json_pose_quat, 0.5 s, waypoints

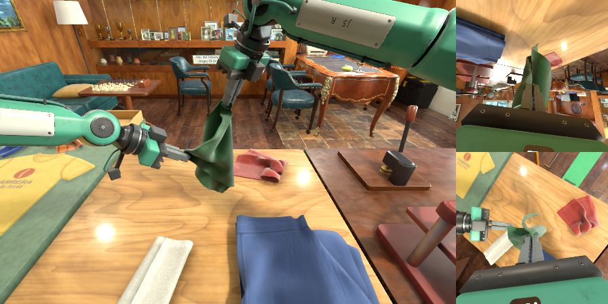R 649 -2 1160, 22 33 -92, 70 -71 -8, 4. L 613 118 1017, 41 -70 -58, 90 43 12, 3. Base. Head 0 32. Camera 145 1 1324, 85 0 -53, 0 -100 0
{"right": {"position": [0.649, -0.002, 1.160], "rotation": [0.113, -0.909, -0.366, -0.168], "gripper": 0.004}, "left": {"position": [0.613, 0.118, 1.017], "rotation": [0.412, 0.499, 0.737, -0.195], "gripper": 0.003}, "base": [0.000, 0.000, 0.000], "head": [-0.001, 0.557]}

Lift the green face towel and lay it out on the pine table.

{"right": {"position": [0.639, 0.012, 1.105], "rotation": [0.285, -0.751, -0.522, -0.289], "gripper": 0.000}, "left": {"position": [0.611, 0.187, 1.111], "rotation": [0.184, 0.647, 0.735, -0.084], "gripper": 0.000}}
